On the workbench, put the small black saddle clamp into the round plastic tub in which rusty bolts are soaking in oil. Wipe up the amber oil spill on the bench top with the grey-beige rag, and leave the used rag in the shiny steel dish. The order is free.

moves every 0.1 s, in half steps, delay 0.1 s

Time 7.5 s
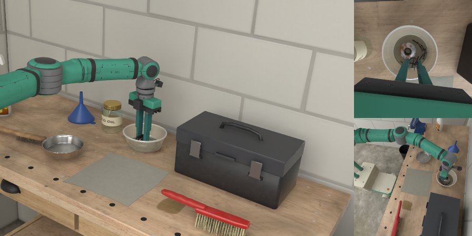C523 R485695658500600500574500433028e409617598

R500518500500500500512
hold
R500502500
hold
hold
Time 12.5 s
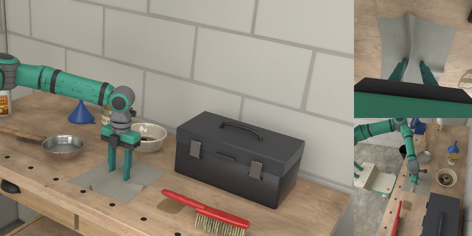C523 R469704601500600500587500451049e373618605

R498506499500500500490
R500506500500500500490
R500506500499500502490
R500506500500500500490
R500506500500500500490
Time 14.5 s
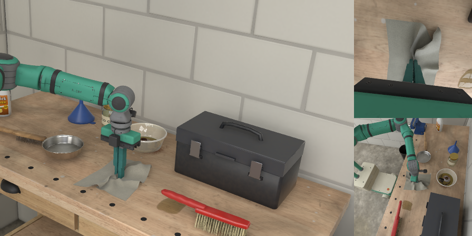C523 R469704601500600500587500451003e373618605

hold
hold
hold
hold
hold
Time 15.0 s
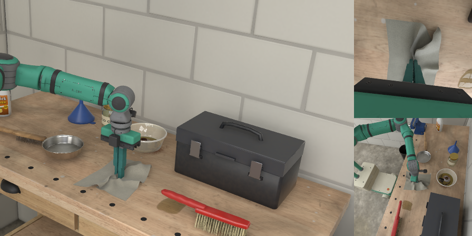C523 R469704601500600500587500451003e373618605

hold
hold
hold
hold
hold
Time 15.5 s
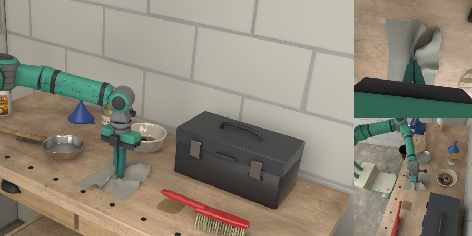C523 R469704601500600500587500451003e373618605

hold
hold
hold
hold
hold
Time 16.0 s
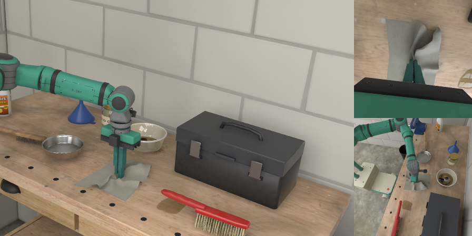C523 R469704601500600500587500451003e373618605

hold
hold
hold
hold
R521500482
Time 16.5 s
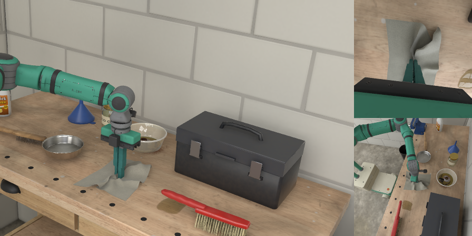C523 R469704601500600500587500451003e373618605

R546496461e549496497
R566496444e572496493
R577498436e583500488
R582500430e590504484
R581500432e588506479
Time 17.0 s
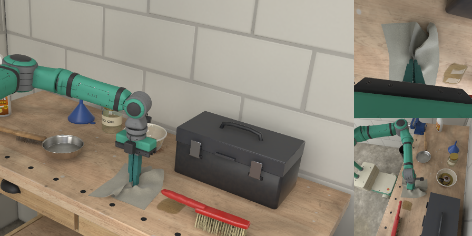C523 R484703588500600500587500451003e387618604

R579500433e586506475
R575500436e582504473
R563502445e569506473
R553504456e555506477
R547504462e551506477
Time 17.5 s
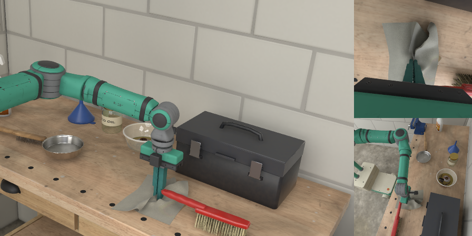C523 R504704572500600500587500451003e410619597

R547504462e550506474
R551504464e551506473
R554504467e552504471
R552504482
R547504500
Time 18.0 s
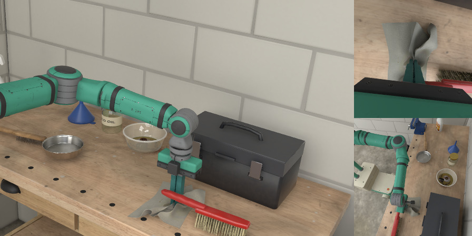C523 R518704562500600500587500451003e425620590

R517504523
R485504542
R460504549
R450504539500500500500e449496532
R443504526e448492529
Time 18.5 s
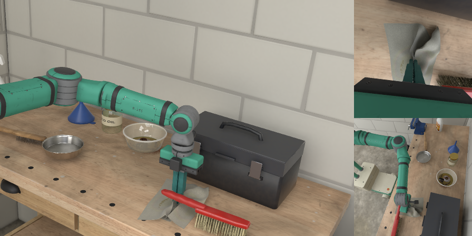C523 R517704569501600500587499451003e425621590

R445504509
R472504485
R505504464
R530504457
R545504463e549500472
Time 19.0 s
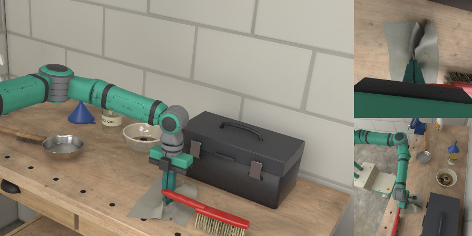C523 R511704566500600500587500451003e418620594

R555504473
R555504486
R529504513
R499504536
R473504547
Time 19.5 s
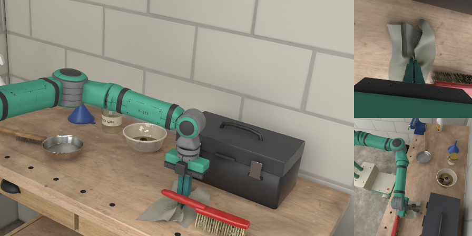C523 R522704564500600500587500451003e430621587

R454504544e452494531
R443504535
R443504522
R462504496
R487504473
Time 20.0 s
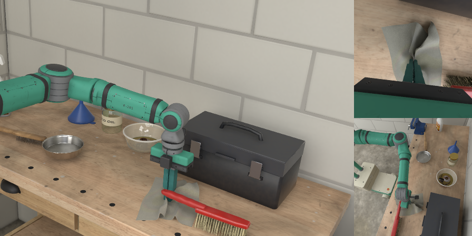C523 R510704571501600500587499451003e417620594

R516504461
R538504459e544498476
R550504465e553498469
R554504479e550504470
R539504503e531504480
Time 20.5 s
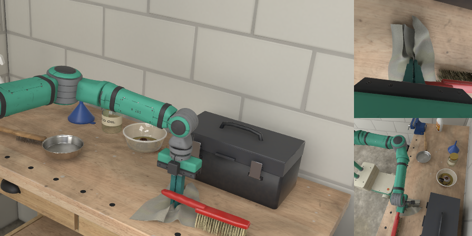C523 R518704562500600500587500451003e425620590

R518504525
R489504542
R465504545
R450504539
R448504529e449496527
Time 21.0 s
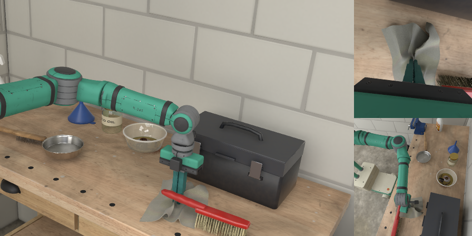C523 R517704569500600500587500451003e425621590

R458504519e462494521
R472504510
R485504508
hold
hold
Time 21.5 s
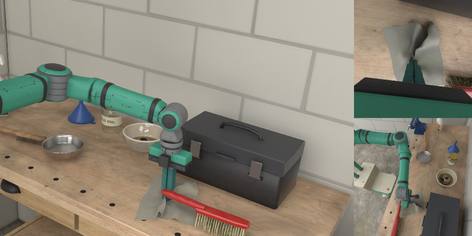C523 R510704572501600500587499451003e416620595

R480502512
R462498525
R444486538e444486525
R436468541e433474528
R436450543e432468525
